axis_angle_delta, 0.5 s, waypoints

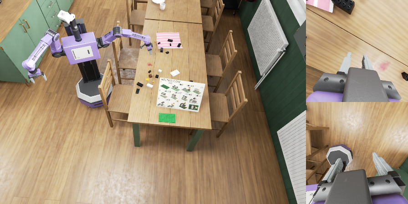R 399 -431 959, 0 0 -100, 0 -100 0, 94. L 221 732 815, 3 24 -97, 99 -11 0, 36. Base. Camera 1845 95 2431, -50 22 -84, 35 94 4

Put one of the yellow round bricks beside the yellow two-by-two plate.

right position: 0.0 0.0 0.0
left position: -18.7 12.3 -0.1; rotation: -0.21 0.02 0.98 10.4
base: 0.0 0.0 0.0
